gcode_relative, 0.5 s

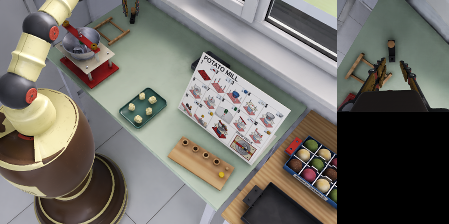R 850 -45 79, 0 1 -100, 28 -96 -1, 44. Base. Camera -389 -692 1254, 50 18 -85, 33 -94 0

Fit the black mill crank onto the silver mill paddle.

G91 G1 X2.2 Y3.5 Z-29.9
M100 (base) -0.3 -0.2 0.0
